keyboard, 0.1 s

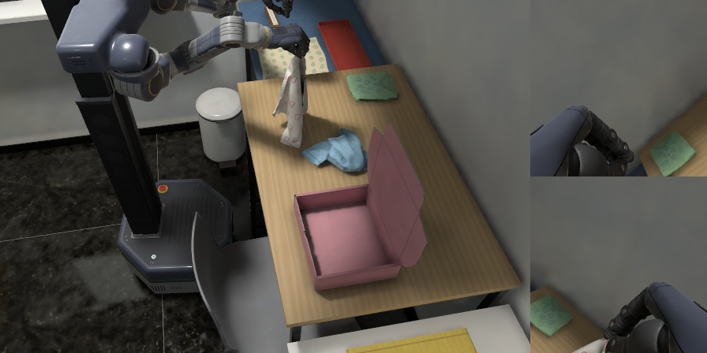R 90 823 1136, 47 87 17, 82 -50 29, 0, tips 13 41 125, 24 48 125, 7 52 126, -10 43 56, -22 42 51. L 54 824 1344, 50 87 0, -87 50 1, 0, tips 13 -45 122, 25 -50 126, 4 -51 126, -10 -42 60, -22 -41 54. Base. Camera 1996, -1 78 63, 100 1 0

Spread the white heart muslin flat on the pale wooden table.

-
